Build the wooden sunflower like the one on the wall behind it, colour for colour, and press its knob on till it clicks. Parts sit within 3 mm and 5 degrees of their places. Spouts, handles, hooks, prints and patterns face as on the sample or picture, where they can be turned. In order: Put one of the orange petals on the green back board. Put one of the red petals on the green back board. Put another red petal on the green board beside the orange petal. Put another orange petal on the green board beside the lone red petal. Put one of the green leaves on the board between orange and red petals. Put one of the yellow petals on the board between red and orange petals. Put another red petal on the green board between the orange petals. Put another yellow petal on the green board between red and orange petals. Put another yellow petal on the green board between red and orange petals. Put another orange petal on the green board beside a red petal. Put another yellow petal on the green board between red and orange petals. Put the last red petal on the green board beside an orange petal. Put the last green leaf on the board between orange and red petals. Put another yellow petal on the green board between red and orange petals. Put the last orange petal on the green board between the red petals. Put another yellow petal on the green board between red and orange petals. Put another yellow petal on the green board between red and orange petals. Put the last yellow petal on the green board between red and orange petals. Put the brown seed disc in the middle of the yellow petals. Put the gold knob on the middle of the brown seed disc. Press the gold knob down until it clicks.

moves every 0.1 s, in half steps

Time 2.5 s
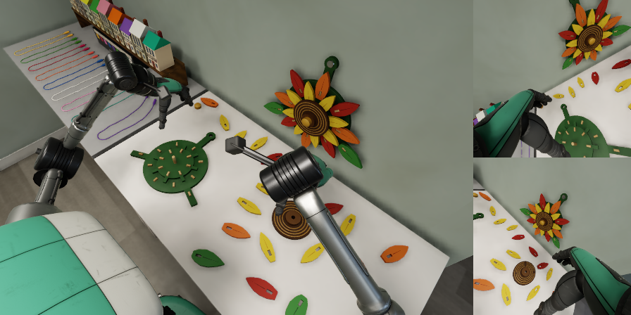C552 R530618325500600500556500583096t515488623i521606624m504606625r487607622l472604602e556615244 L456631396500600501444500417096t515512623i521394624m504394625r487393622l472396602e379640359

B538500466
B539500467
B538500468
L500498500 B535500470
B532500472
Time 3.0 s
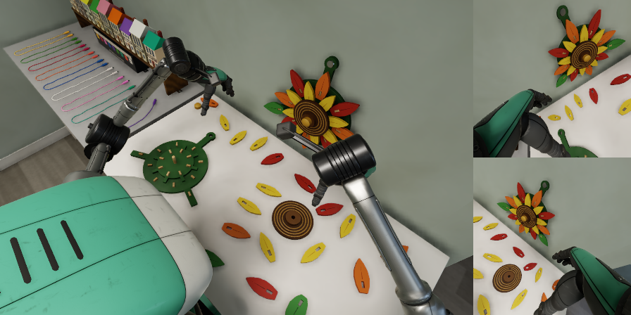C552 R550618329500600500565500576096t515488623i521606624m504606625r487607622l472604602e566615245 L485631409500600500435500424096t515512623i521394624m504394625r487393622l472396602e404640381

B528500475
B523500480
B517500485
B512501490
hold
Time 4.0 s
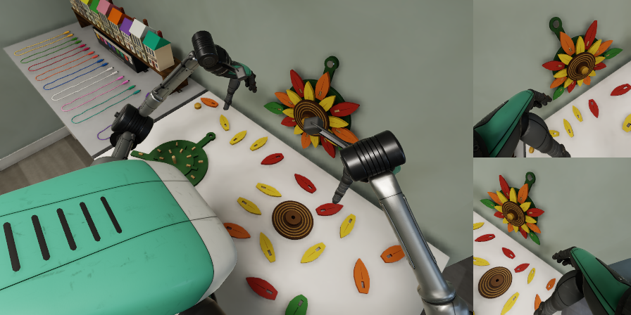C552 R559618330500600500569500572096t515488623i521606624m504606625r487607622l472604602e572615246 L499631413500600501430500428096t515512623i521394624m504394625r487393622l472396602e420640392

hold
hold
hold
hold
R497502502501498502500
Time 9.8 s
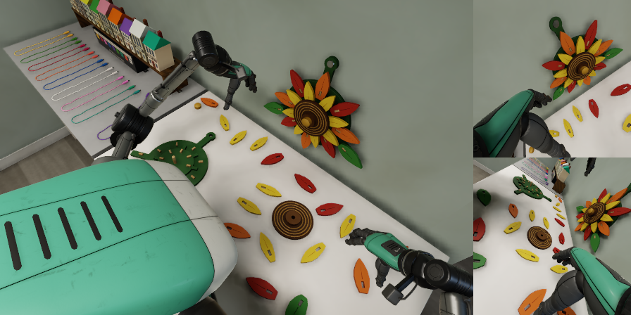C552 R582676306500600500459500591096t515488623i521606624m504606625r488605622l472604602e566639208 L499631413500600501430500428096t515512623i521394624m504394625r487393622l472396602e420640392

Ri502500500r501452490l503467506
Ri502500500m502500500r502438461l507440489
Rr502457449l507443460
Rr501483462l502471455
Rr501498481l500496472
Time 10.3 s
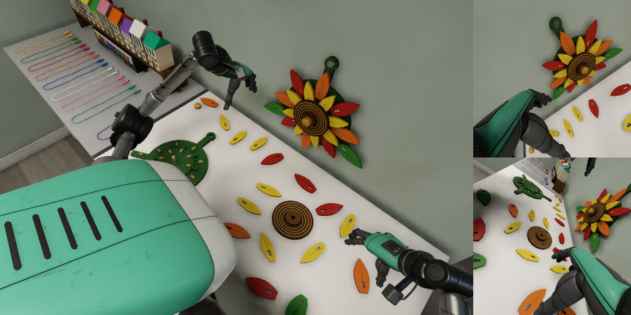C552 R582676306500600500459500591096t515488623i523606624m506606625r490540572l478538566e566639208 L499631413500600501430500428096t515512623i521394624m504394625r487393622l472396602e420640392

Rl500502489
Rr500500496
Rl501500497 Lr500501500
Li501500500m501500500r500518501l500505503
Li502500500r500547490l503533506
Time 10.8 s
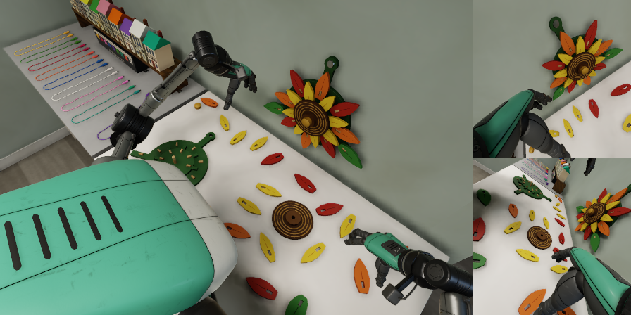C552 R582676306500600500459500591096t515488623i523606624m506606625r490540567l479539560e566639208 L499631413500600501430500428096t515512623i522395624m505394625r487405623l472399604e420640392

Li502500500m502500500r502562461l507560489
Lr503543450l507557460
Lr502517458l502529455
Lr501502481l501505470
Ll501499491
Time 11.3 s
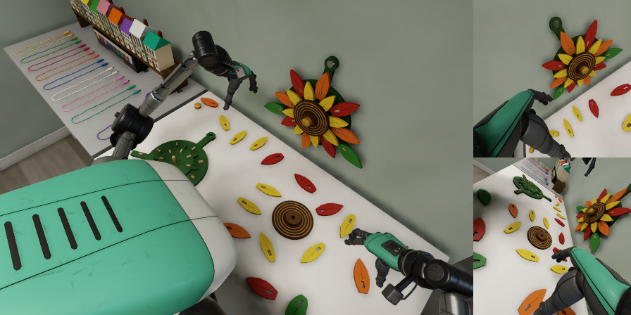C552 R582676306500600500459500591096t515488623i523606624m506606625r490540567l479539560e566639208 L499631413500600501430500428096t515512623i523394624m506394625r490460568l478462562e420640392

Rt500502501i500495501m500498500 L500500500t500498501i501505501m500502500r500500498l501499496
R503502501t500507501i500489501m500492500 L503506498t500493501i501511501m500508500
R509506504t500511501i501486501m500488500 L509514495500502500500t500489501i500514501m500512500r500500499
R521516508t500513501i501488500m500488500 L525536487t500487501i500512500m500512500
R533524513t500512500i500489500m500488500 L541558483500502500500t500488500i500511500m500512500
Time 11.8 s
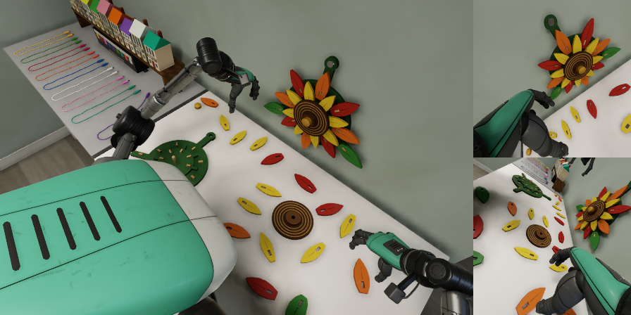C552 R584678308500600500459500591075t515501625i524589626m506593625r490540567l479539560e567640210 L503636411500600501430500429075t515499625i524411626m506407625r490460566l479461560e420642391

R544532516t500512500i500490500m500488500 L556576476500504500500t500488500i500510500m500512500
R549536520t500510500i500495500m500489500 L561584473t500490500i500505500m500511500
R552536521t500505500i500497500m500495500 L563586469500502500500t500495500i500503500m500505500
R554536521502500499500t500499500m501500500 L563586469500502500500t500501500i500501500m501500500
R553536520t500503500i500496500m500498500r500501499 L564586471500504500500t500497500i500503500m500502500r500500499l500500499
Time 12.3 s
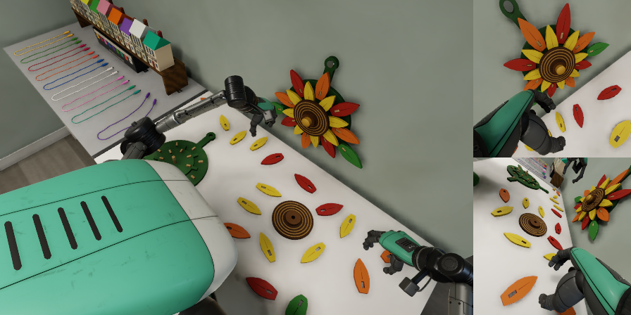C552 R598687313500600500459500591057t515510625i524581626m506583625r490540567l479539560e570645219 L519658404499600500428500431057t515490625i524419626m506418625r490460566l479461560e426651390

R552536521t500501500i500499500m500498500 L564586471t500499500i500501500m500501500r500500499l500501500
R552534521500500500500t500502500i500499500 L564586471502504499500t500498500i500501500l500501500
R553528522i500501500 L563586469t500499500i500499500r500500501e533530485
R553520520 L563586469e535528484
R553512520 L563584472499502498500l500499500
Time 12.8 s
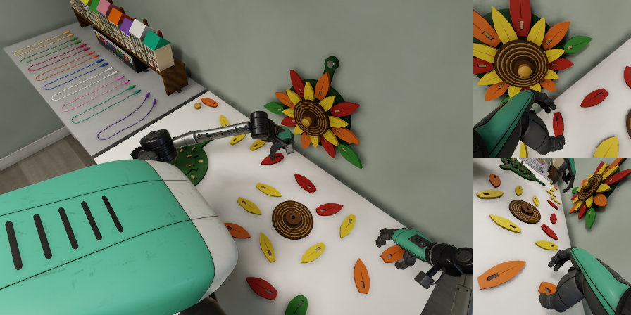C552 R612695318499600500459499591053t515512625i524580626m506580625r490541566l479539559e572649232 L536680397499600501426500432053t515487625i524419626m506419625r490460566l479462560e436660386

R549506520 L563576472499504498500
R543502518502500499500 L564566471502504499500
R533502513 L564546471
R523502507 L564530471502502499500
R512502505 L559516474501504497500
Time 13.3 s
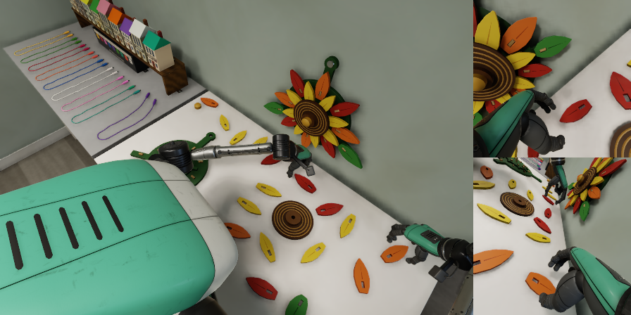C552 R621696322499600501459499591053t515512625i524580626m506580625r490541566l479539559e573649245 L553694389499600501424500435053t515487625i524419626m506419625r490460567l478461560e449665379

R505500501 L553510476
L540504481
L528504488500502500500
L513504495
L505502497
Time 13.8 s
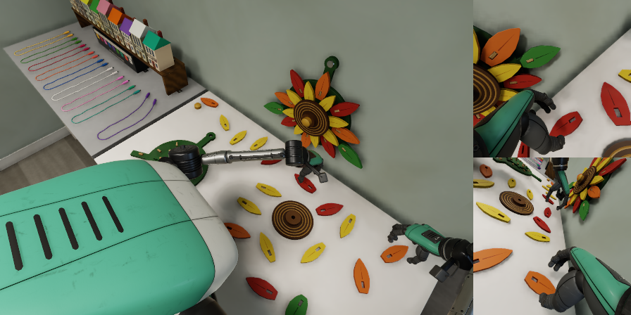C552 R622696322500600501459499591053t515512625i524580626m506580625r490541566l479539559e573649246 L561696386500600501423500436053t515487625i524419626m506419625r490460567l478461560e458664375

hold
hold
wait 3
R501510502 L500512500
R504524502 L502524499499500498500
R504540502 L502540499e494512497
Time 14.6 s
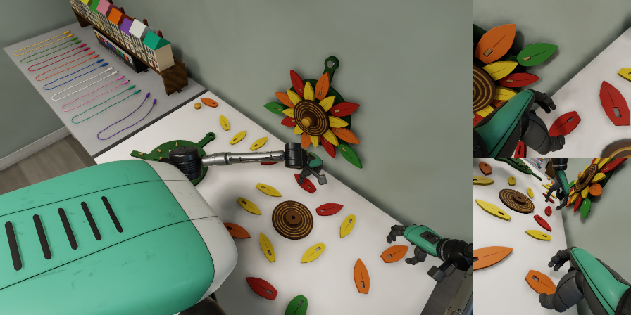C552 R622699322500600501459499591053t515512625i524580626m506580625r490541566l479539559e573650247 L562699385501600500423501436053t515487625i524419626m506419625r490460567l478461560e457665374

R504546502 L503550501499500498500e492512495
R501544502 L501546502
R500534500 L500534500
R500520500 L497520499
R500508500 L500510500
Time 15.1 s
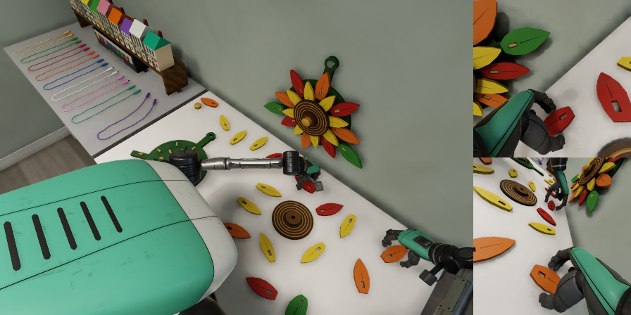C552 R622708323500600501459499591053t516512625i524580626m506580625r490541566l479539559e571653250 L562708386501600500423501436053t515487624i524419626m506419625r490460567l478461560e456668373

Rt499501500
Rm500501500
hold
Rt500502500
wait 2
Rt500506500i500494500m500495500 L500506500t500495500i500506500m500506500
R500506500t500511500i500488500m500489500 Lt500489500i500511500m500511500
Rt500512500i500488500m500488500 Lt500488500i500512500m500512500
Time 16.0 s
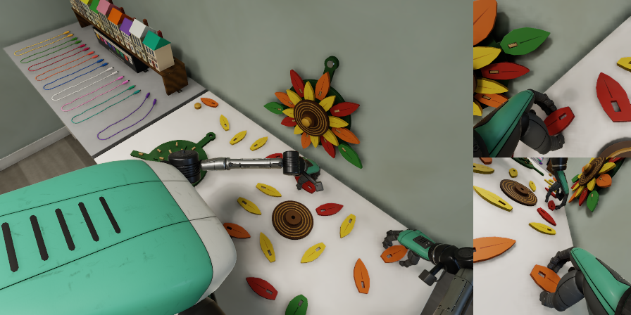C552 R622708323500600501459499591042t515516625i524573626m506573625r490541566l479539559e571653250 L562708385501600500423501436042t515484625i524427626m506427625r490460567l478461560e457668373

Rt500512500i500494500m500495500 Lt500488500i500506500m500505500
Rt500502499m500500499 L501508502t500499500i500501500
R501506502t501506499i499497499m500498499r500500499l500500499 L501506502t501494499i499503499m500502499r500500499l501500499
R501496502t501511498i499494499m500495499r500500497l500500497 L501496502t501490498i499506498m500505498r500500497l501500497
R502482499t501513498i499495499m500495499l501500497 L499480503t501487498m500505498
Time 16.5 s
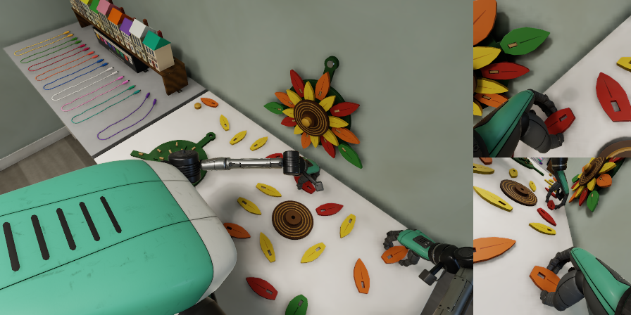C552 R622707323500600501459499591039t515517625i524571626m506571625r490540564l478539558e571653250 L562708385501600500423500436039t515483625i524429625m506429625r490460565l479461558e457668373

R500460500501502502500t501514498i499493499m500494499r500500497 L498456501r500500497l501500497
R496444500500504500500i499492498r500500497l501501498 L491436501502504499500t501487498i499507499m500506499r500500497l500500498
R483444503502506499500l501501498 L469436502502510499500r500500497l500500498
R468458505500510500500r500500497l500500498 L443444506500516500500r500500497l500500498
R452476510500512500500m500494498l500500498e502496445 L417462509498518501500
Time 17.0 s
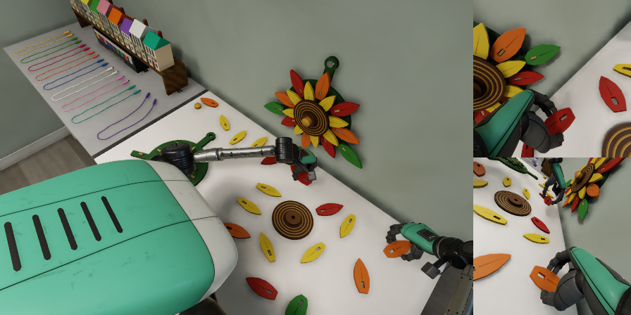C552 R618696324500600501465499593038t515517625i524570626m506571626r490540560l479540554e573650243 L554693387502600501418502443038t515482625i523429626m506429626r490460560l479461554e451665378

R442486511500512500500r500501497l500500498 L398474512498518501500r500500497l500499498e400498539
R437492512501512502500 L388484511498518501500
R435494513501512502500r500501498l500501498 L386486512498518501500
R440496512500512500500 L386490512498520501500i500507499r499499498l500499498
R448498510500512500500 L387490513498520501500
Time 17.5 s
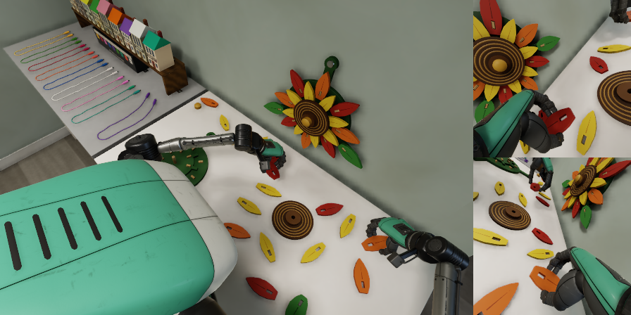C552 R602694327500600501475499597038t515517625i524570625m507571625r490541557l478541551e572650231 L525689390502600501410502457038t515482625i524429626m507429626r490460557l478459552e423664385

R460496507501510502500r500501499l500501499 L385490514499518503500
R473498505501508502500 L384490513499518503500r500498499l500499499
R485500502 L384490513498518501500
R496500500500502500500 L385490514498518501500
L385490514498518501500
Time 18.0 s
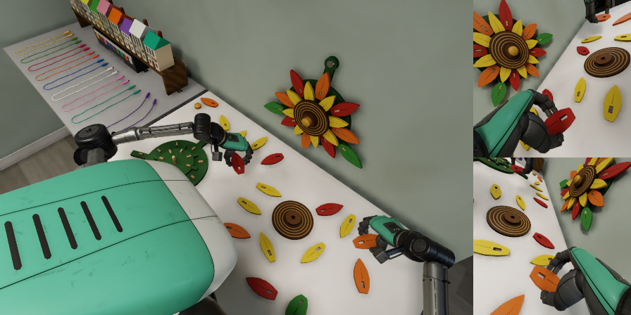C552 R597694328499600501480498598038t515517625i524570625m507571625r490542556l478542551e571650228 L496687394501600501404502472038t515482625i524429626m507429626r490458556l478458551e391652382

L388488515498518501500
L394488514500518500500
L406488514500518500500
L428490512500514500500
R500500500 L452494510498512501500
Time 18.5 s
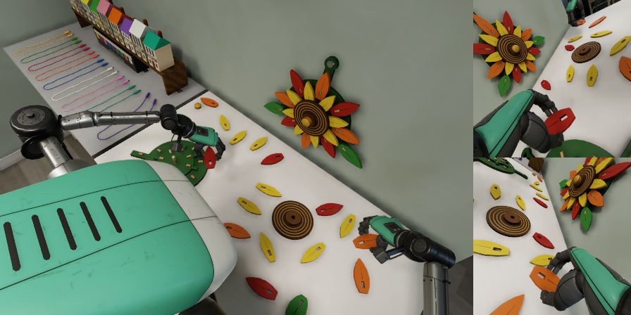C552 R597694328499600502480498598038t515517625i524570625m507571625r490542556l478542551e571650228 L473684397501600502401501487038t515482625i524429626m507429626r490458556l478458551e370623369

L474498504498508501500
L488498503
hold
hold
L500500500
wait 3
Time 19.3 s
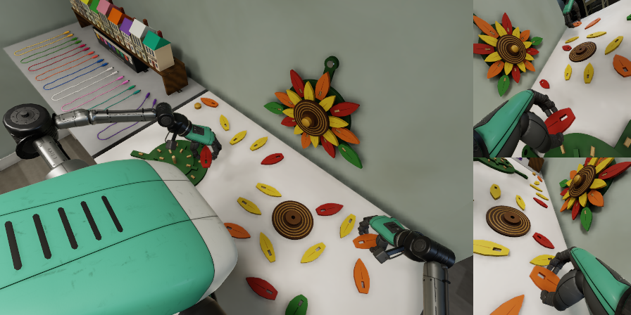C552 R597694328499600501480498598038t515517625i524570625m507571625r490542556l478542551e571650228 L470684397501600501401501490038t515482625i524429626m507429626r490458556l478458551e369620367

B500503500
B500511500
B501523500
B501536499
B501546499
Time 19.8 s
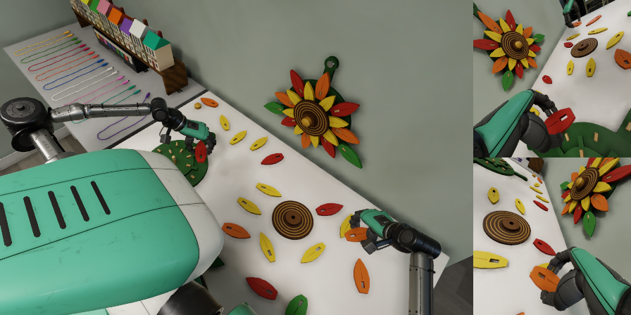C552 R590694335499600502480498598038t515517625i524570625m507571625r490542556l478542551e566650234 L464684405500600501400500490038t515482625i524429626m507429626r490458556l478458551e363620373

B501553499
B501557500
B501558500
B501555500
B502550499
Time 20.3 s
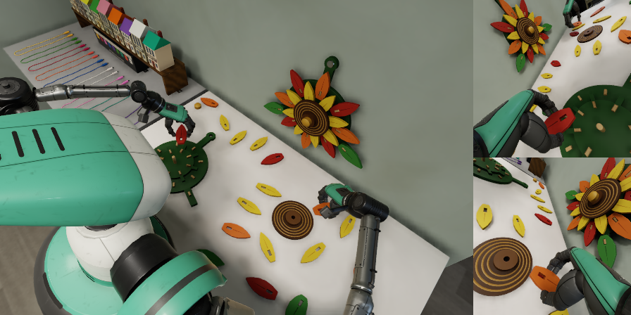C552 R569694356499600501480499598038t515517625i524570625m507571625r490542556l478542551e545650254 L442685426501600500400501490038t515482625i524429626m507429626r490458556l478458551e343620394

B501542499
Ri500494499m499494498r499501499 B501532499
B500520500
hold
hold
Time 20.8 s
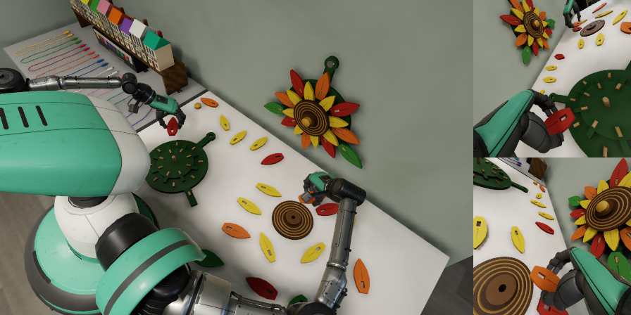C552 R560694365500600501480499598038t515517625i524570626m506571625r490543556l478542551e535650264 L434685435501600500400501490038t515482625i524429626m507429626r490458556l478458551e333620405

hold
hold
hold
hold
R492496502500506500500
